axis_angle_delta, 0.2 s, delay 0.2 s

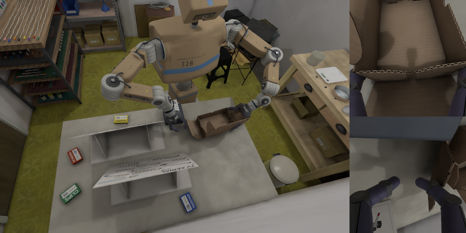R 376 -223 65, 37 32 -87, 11 91 39, 24, tips 0 -21 146, 0 20 147. L 433 104 29, -10 -74 -67, -99 16 -3, 126, tips 0 83 142, 0 -68 148. Base. Camera 757 -509 973, -44 27 -85, 44 90 6

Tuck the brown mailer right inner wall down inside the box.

right position: 0.1 1.2 -0.2; rotation: 1.00 -0.01 0.00 4.3; gripper: 2.3; thumb: 0.0 0.0 0.1; index: 0.0 0.0 0.0
left position: 0.0 0.0 0.0; rotation: -0.47 -0.88 0.07 0.3; gripper: 12.1; thumb: 0.0 -0.8 0.4; index: 0.0 1.0 0.3
base: 0.0 0.0 0.0
